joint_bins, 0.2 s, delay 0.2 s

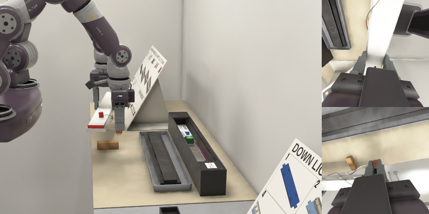R joints -18 18 24 101 0 36 13, 415 -73 967, 0 0 -100, 8 -100 0, 13. L joints -12 6 27 115 -2 32 -81, 359 131 979, 0 2 -100, -100 7 0, 49. Torso joints 721. Base. Camera 469 -1606 1430, 5 97 -25, 100 -4 1

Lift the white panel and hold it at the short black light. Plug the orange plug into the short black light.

149 125 129 132 128 127 107 0 111 141 123 112 129 136 133 107 128 128 128 128
